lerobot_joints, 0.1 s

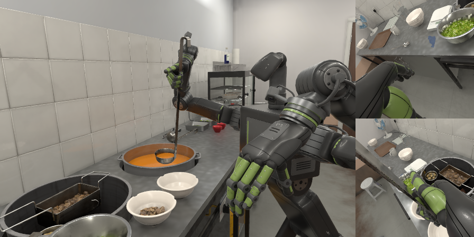R joints 107 46 -42 107 103 -93 100, 370 -98 464, -8 79 -61, 98 -6 -21, 0, tips 62 98 79, 22 35 64, 5 37 70, -11 38 76, -29 43 46. L joints 115 84 -76 104 89 -92 21, 411 434 289, 0 0 -100, -100 0 0, 96, tips 15 12 123, 21 -106 124, 4 -106 125, -13 -107 122, -28 -104 102. Torso joints 442. Camera 667 768 510, -29 -94 -19, -95 31 -3
{"right_j1.pos": 107.5, "right_j2.pos": 45.6, "right_j3.pos": -41.9, "right_j4.pos": 107.0, "right_j5.pos": 103.2, "right_j6.pos": -93.3, "right_j7.pos": 99.8, "right_grip.pos": 0, "right_thumb_x.pos": 61.8, "right_thumb_y.pos": 97.9, "right_thumb_z.pos": 79.1, "right_index_x.pos": 21.7, "right_index_y.pos": 35.1, "right_index_z.pos": 63.8, "right_middle_x.pos": 5.1, "right_middle_y.pos": 37.3, "right_middle_z.pos": 70.4, "right_ring_x.pos": -11.4, "right_ring_y.pos": 38.4, "right_ring_z.pos": 75.9, "right_little_x.pos": -28.9, "right_little_y.pos": 42.6, "right_little_z.pos": 46.2, "left_j1.pos": 115.2, "left_j2.pos": 83.7, "left_j3.pos": -76.5, "left_j4.pos": 104.4, "left_j5.pos": 89.2, "left_j6.pos": -92.2, "left_j7.pos": 20.6, "left_grip.pos": 100, "left_thumb_x.pos": 15.0, "left_thumb_y.pos": 12.0, "left_thumb_z.pos": 123.1, "left_index_x.pos": 21.1, "left_index_y.pos": -105.6, "left_index_z.pos": 124.2, "left_middle_x.pos": 4.0, "left_middle_y.pos": -106.2, "left_middle_z.pos": 125.3, "left_ring_x.pos": -12.6, "left_ring_y.pos": -106.9, "left_ring_z.pos": 121.5, "left_little_x.pos": -28.1, "left_little_y.pos": -104.4, "left_little_z.pos": 102.2, "t1.pos": 441.7}

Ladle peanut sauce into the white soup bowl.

{"right_j1.pos": 109.5, "right_j2.pos": 38.8, "right_j3.pos": -43.9, "right_j4.pos": 107.6, "right_j5.pos": 102.2, "right_j6.pos": -92.5, "right_j7.pos": 103.3, "right_grip.pos": 0, "right_thumb_x.pos": 64.6, "right_thumb_y.pos": 96.1, "right_thumb_z.pos": 79.8, "right_index_x.pos": 21.7, "right_index_y.pos": 37.1, "right_index_z.pos": 60.8, "right_middle_x.pos": 5.0, "right_middle_y.pos": 39.5, "right_middle_z.pos": 66.5, "right_ring_x.pos": -11.5, "right_ring_y.pos": 38.7, "right_ring_z.pos": 72.5, "right_little_x.pos": -28.9, "right_little_y.pos": 42.8, "right_little_z.pos": 46.0, "left_j1.pos": 115.3, "left_j2.pos": 83.7, "left_j3.pos": -76.4, "left_j4.pos": 104.4, "left_j5.pos": 89.2, "left_j6.pos": -92.2, "left_j7.pos": 20.6, "left_grip.pos": 100, "left_thumb_x.pos": 15.0, "left_thumb_y.pos": 12.0, "left_thumb_z.pos": 123.1, "left_index_x.pos": 21.1, "left_index_y.pos": -105.6, "left_index_z.pos": 124.2, "left_middle_x.pos": 4.0, "left_middle_y.pos": -106.2, "left_middle_z.pos": 125.3, "left_ring_x.pos": -12.6, "left_ring_y.pos": -106.9, "left_ring_z.pos": 121.5, "left_little_x.pos": -28.2, "left_little_y.pos": -104.4, "left_little_z.pos": 102.2, "t1.pos": 441.8}
